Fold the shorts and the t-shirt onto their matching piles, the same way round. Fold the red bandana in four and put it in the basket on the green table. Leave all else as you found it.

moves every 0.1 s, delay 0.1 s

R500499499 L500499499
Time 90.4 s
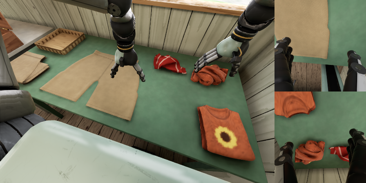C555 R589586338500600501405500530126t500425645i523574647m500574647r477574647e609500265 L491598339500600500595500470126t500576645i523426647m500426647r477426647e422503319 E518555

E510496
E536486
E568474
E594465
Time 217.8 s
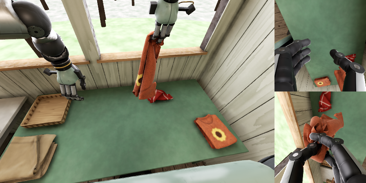C549 R523549367492593535512536408000t500495643i523487640m500513649r477493643e584489291 L432600331500600500513500599045t500532645i523470646m500469646r477469646e387509275 E493549

R485502476502500500500 L488504483500497500500
R485502476502500500500 L489504483500497500500
R485502476502500500500t500522486 L489504483500497500500
R486502476502500500500e496495495 L489504483500497500500
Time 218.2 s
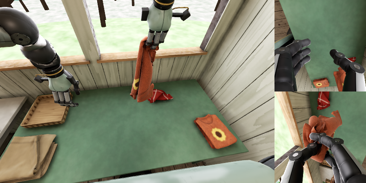C549 R516551357493592538512539409000t500495643i523487640m500513649r477493643e585488290 L427602324500600500508500600045t500532645i523470646m500469646r477469646e381512269 E493549

R486501476502500500500 L489504483500497500500
R486501476502500500500 L489504483500497500500e491503488
R487501479502500500500 L490503485500497500500e493502489
R490501482 L492503488500497501500e493504492
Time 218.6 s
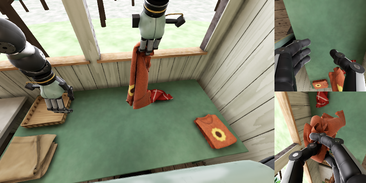C549 R509552348493591541513542410000t500495643i523487640m500513649r477493643e583485288 L422604317500600500504499600045t500532645i523470646m500469646r477469646e375515263 E493549

R494501487501500500500 L494502491
R497501492 L497501494499499500500
R499500496 L500500497
hold
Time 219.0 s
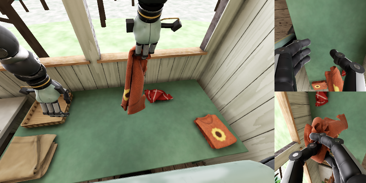C549 R506553343493590543513543411000t500495643i523487640m500513649r477493643e582484287 L419605314500600500501500600045t500532645i523470646m500469646r477469646e373516260 E493549

hold
R502499498
hold
R501499498501500501500
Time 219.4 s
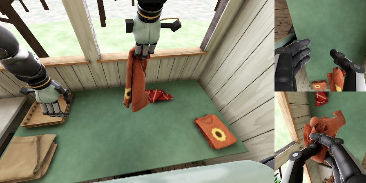C549 R506553343493590542513543411000t500495643i523487640m500513649r477493643e581484287 L419605314500600500501500600045t500532645i523470646m500469646r477469646e372516259 E493549

hold
hold
hold
hold
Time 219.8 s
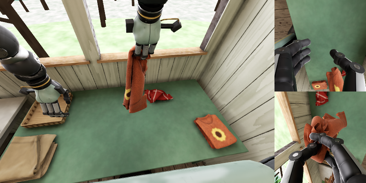C549 R506553343493590543512544411000t500495643i523487640m500513649r477493643e582484287 L419605314500600500501500600045t500532645i523470646m500469646r477469646e372516260 E493549

hold
R502499499 L502499498
hold
hold
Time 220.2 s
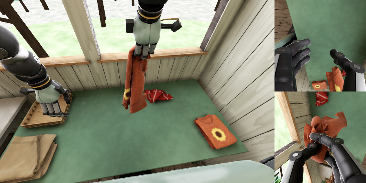C549 R506553343493590543512544411000t500495643i523487640m500513649r477493643e582484287 L420605314500600500501500600045t500532645i523470646m500469646r477469646e373516260 E493549

hold
E500495
E500477
E500454
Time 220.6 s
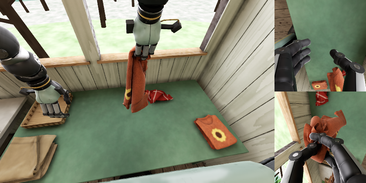C548 R506553343493590543512544411000t500495643i523487640m500513649r477493643e582484287 L420605314500600500501500600045t500532645i523470646m500469646r477469646e372517259 E493548

E500442
E500451
hold
hold
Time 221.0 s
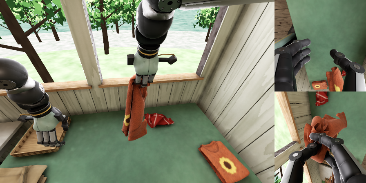C536 R506558341493590543512544411000t500495643i523487640m500513649r477493643e582489285 L420610312500600500501500600045t500532645i523470646m500469646r477469646e372521258 E493536

hold
hold
hold
hold
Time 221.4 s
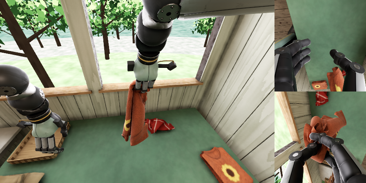C534 R506558341493590543512544411000t500495643i523487640m500513649r477493643e582490285 L420611312500600500501500600045t500532645i523470646m500469646r477469646e372522258 E493534

hold
hold
hold
hold
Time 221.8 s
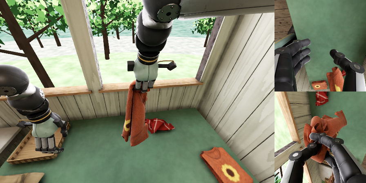C534 R506558341493590543512544411000t500495643i523487640m500513649r477493643e582490285 L420611312500600500501500600045t500532645i523470646m500469646r477469646e372522258 E493534

hold
hold
hold
hold
